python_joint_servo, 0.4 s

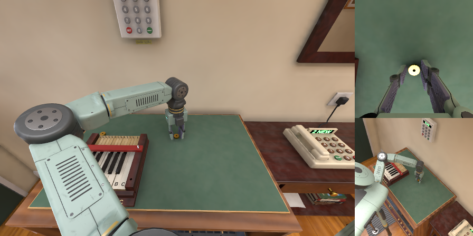R joints -28 107 90 107 74 85 -75, 655 -212 32, 0 0 -100, -5 -100 0, 34. Torso joints 616. Base. Camera 234 -34 516, 71 -31 -64, -40 -92 0
arm.servo_j([-0.492, 1.861, 1.569, 1.863, 1.292, 1.491, -1.311])
arm.gripper.move(0.034)
torso.move(0.616)
base.move(0.000, 0.000, 0.000)

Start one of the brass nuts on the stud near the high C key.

arm.servo_j([-0.492, 1.862, 1.568, 1.862, 1.291, 1.492, -1.311])
arm.gripper.move(0.000)
